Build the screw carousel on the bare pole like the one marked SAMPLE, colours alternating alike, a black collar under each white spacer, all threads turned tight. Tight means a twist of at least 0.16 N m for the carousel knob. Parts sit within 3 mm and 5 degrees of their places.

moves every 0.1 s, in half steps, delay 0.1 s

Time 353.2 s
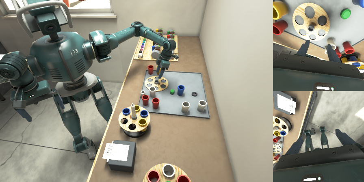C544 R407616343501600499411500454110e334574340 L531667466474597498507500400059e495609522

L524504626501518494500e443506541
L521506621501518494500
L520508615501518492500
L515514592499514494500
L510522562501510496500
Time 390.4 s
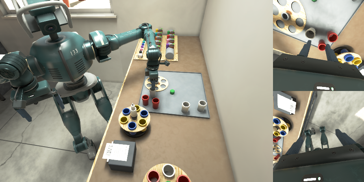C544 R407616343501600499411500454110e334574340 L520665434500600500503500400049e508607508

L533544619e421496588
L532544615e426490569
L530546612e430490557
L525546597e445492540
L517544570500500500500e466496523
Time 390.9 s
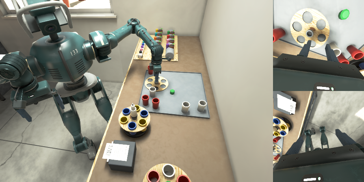C544 R407616343501600499411500454110e334574340 L528677464500600500503500400049e489605526

L510536540
L505524517
L501512504
L500506500
hold
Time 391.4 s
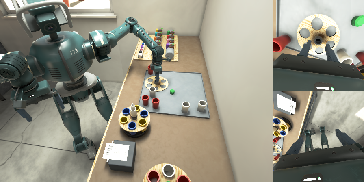C544 R407616343501600499411500454110e334574340 L529683469500600500503500400049e487605527

hold
hold
L498526500
L498552500
L498550500
L500532502
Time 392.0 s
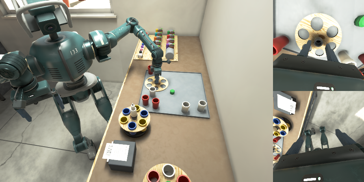C544 R407616343501600499411500454110e334574340 L529690469500600500503500400049e490605526

L500514502e502506498
Le498508502
L500500500
L500500500500500500470
hold
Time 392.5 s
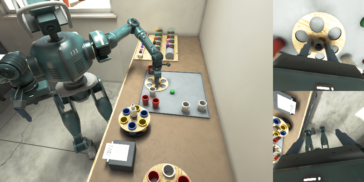C544 R407616343501600499411500454110e334574340 L529693470500600500503500400049e490606525

hold
hold
hold
hold
hold
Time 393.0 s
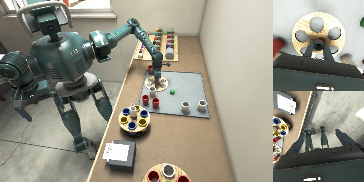C544 R407616343501600499411500454110e334574340 L529693470500600500503500400032e490606525

hold
L498470498
L497436493
L492408485e480496513
L484396475
L469404452
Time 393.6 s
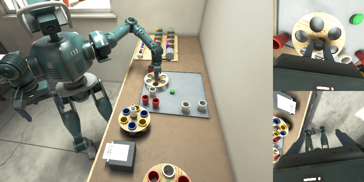C544 R407616343501600499411500454110e334574340 L527676466500600500503500400031e486605528

L457422430
L448436412
L441442403e565512452
L439446401
L439446401
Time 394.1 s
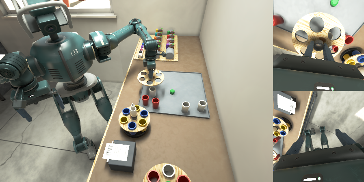C544 R407616343501600499411500454110e334574340 L514657444500600500503500400031e500606517

L439446401
L439444401
L439446401
L440446399
Re500498500 L440452399e546490354
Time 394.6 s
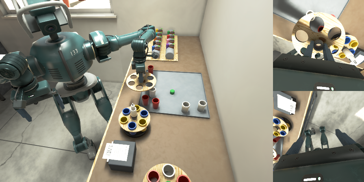C544 R407616343501600499411500454110e334574340 L497643417500600500503500400031e520608486

L438460399e530482355
L436474398
L439490403
L452506423
L468516448
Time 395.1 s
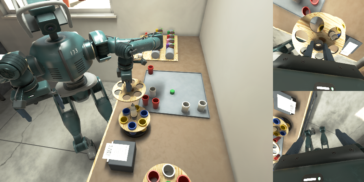C544 R407616343501600499411500454110e334574340 L482637392500600501503501400031e523605451

L486518475
L495514491
L500508500
hold
L500502500
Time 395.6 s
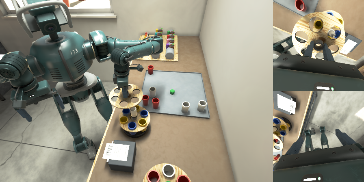C544 R407616343501600499411500454110e334574340 L480641389500600500503500400031e523606448

hold
L500500500
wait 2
L513500484500502500500
L526500468
L531502459500504500500
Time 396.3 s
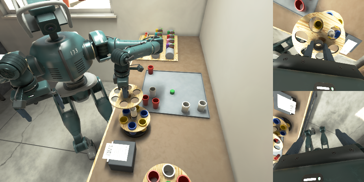C544 R407616343501600499411500454110e334574340 L482641387500600500502500400031e522606446

L530504456
L527508462500504498500e497500483
L519514471e496498485
L510520486
L503524496
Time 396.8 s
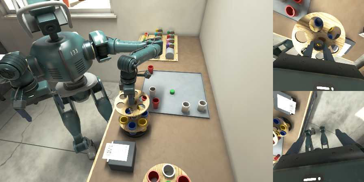C544 R407616343501600499411500454110e334574340 L488643377500600501499501400031e521607442

L500524500
L500518500
L500510500
hold
hold
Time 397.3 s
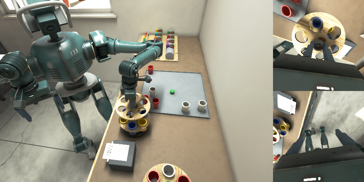C544 R407616343501600499411500454110e334574340 L489648377500600500499500400031e522608443

hold
L500514500
L500528500
L500530500
L500518500
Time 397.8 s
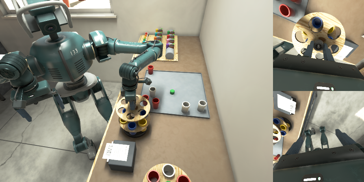C544 R407616343501600499411500454110e334574340 L489652377500600500499500400031e522610443

L500508500
L500502500
hold
hold
L500500500500500500511
hold
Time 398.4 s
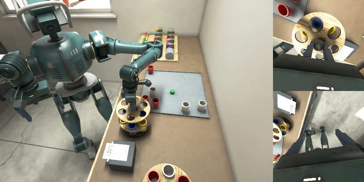C544 R407616343501600499411500454110e334574340 L488653377500600500499500400036e522611443

hold
hold
L504488501500502500500
L512466504
L533454509500506498516
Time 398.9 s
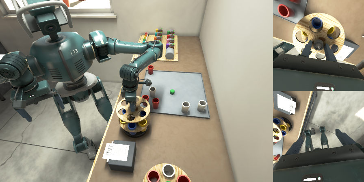C544 R407616343501600499411500454110e334574340 L489650378500600500498500400042e522610444

L564460519499514496500
L591480527499522494500
L612504535499526492500
L620524536499528492500e509504570
L622534534497528491500e503504567
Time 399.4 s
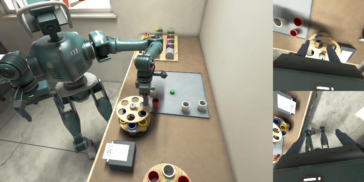C544 R407616343501600499411500454110e334574340 L510646384505600499482500402058e524608454

L618540534497528491500e500506561
L618544534497526491500
L614546533495526491500
L616550533495528491500
L612550533495526491500
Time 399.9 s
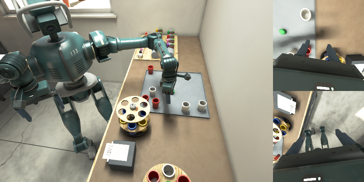C544 R407616343501600499411500454110e334574340 L545659394512599494456500410058e523611471

L609552530495526491500
L591550525495522493500
L568548519497516493500
L539538510499508496500
L514524502
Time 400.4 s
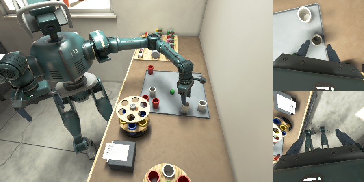C544 R407616343501600499411500454110e334574340 L566671401516598489442500419058e523613473

L502512498
L498506498
hold
hold
L500500500
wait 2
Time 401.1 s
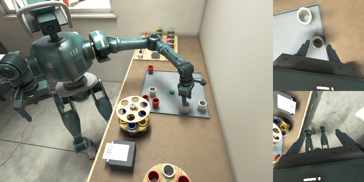C544 R407616343501600499411500454110e334574340 L566673400516598489442500419058e523614473

L500524502
L502546502
L502544502
L500528500
L498514500
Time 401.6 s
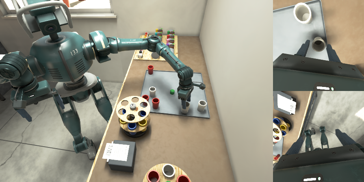C544 R407616343501600499411500454110e334574340 L567681401516598489442500419058e523616473

L500506500500502500500
L500500500
L500498500500500500474
hold
L500500500
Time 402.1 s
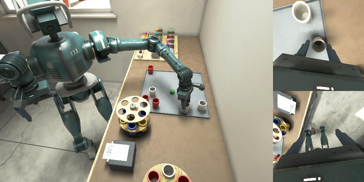C544 R407616343501600499411500454110e334574340 L567681401516598489442500419058e523616473

hold
hold
hold
hold
hold
hold
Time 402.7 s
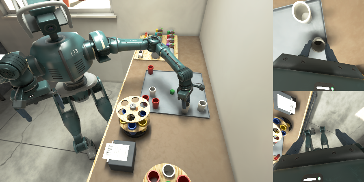C544 R407616343501600499411500454110e334574340 L567682401516598489442500419045e523616473

hold
L488474498500504500500
L472448495500508500500
L446424493500516500500
L423416489500522500500
L409414489500526502500
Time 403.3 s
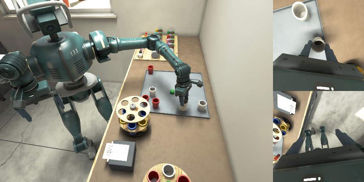C544 R407616343501600499411500454110e334574340 L558670400516598487435500424045e522613477

L403414488500528502500e497478516
L401414488500528502500e501480506
L401416488500528500500e503484496
L399418487502528500500e500488486
L395418487502530502500e504486474
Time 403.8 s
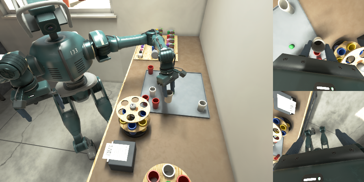C544 R407616343500600499411500454110e334574340 L533647396512598483418501443045e522608479

L391432486502532502500e505486468
L387450485500532502500
L381470484500534502500
L383488485500534502500
L407506489500526500500
